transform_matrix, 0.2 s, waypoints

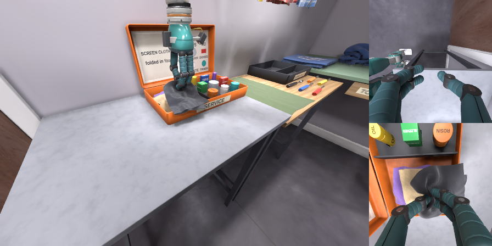R 518 -239 92, 1 0 -100, -100 -2 -1, 0, tips 0 -6 146, 12 7 147, -12 7 146. L 414 218 127, 0 -1 -100, 100 -1 0, 26, tips 0 22 146, 12 -21 147, -12 -21 147. Base. Head -32 38. Camera 181 -46 234, 67 -42 -62, -53 -85 0
right matrix: 0.025 -1.000 0.009 0.518 -1.000 -0.025 0.003 -0.239 -0.003 -0.009 -1.000 0.092; gripper: 0.000; thumb: 0.000 -0.006 0.146; index: 0.012 0.007 0.147; middle: -0.012 0.007 0.146
left matrix: 0.008 1.000 0.001 0.414 1.000 -0.008 -0.006 0.218 -0.006 0.001 -1.000 0.127; gripper: 0.026; thumb: 0.000 0.022 0.146; index: 0.012 -0.021 0.147; middle: -0.012 -0.021 0.147
base: 0.000 0.000 0.000
head: -0.556 0.663

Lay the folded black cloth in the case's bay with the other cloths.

right matrix: 0.025 -1.000 0.010 0.540 -1.000 -0.025 -0.004 -0.238 0.004 -0.010 -1.000 0.086; thumb: 0.000 0.016 0.133; index: 0.012 -0.011 0.139; middle: -0.012 -0.009 0.138
left matrix: 0.008 1.000 0.001 0.413 1.000 -0.008 -0.007 0.218 -0.007 0.001 -1.000 0.127; gripper: 0.027; middle: -0.012 -0.021 0.146
